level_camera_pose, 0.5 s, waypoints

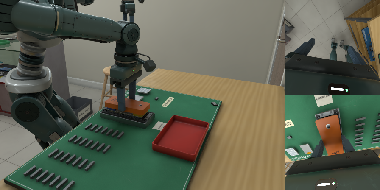R -45 317 670, 0 100 0, -43 0 -90, 55. L -77 188 1392, 0 100 0, 33 0 -94, 110. Base. Camera 383, 0 40 92, 100 -1 0
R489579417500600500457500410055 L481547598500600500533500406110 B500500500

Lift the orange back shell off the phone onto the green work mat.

R470577388500600500457500410042
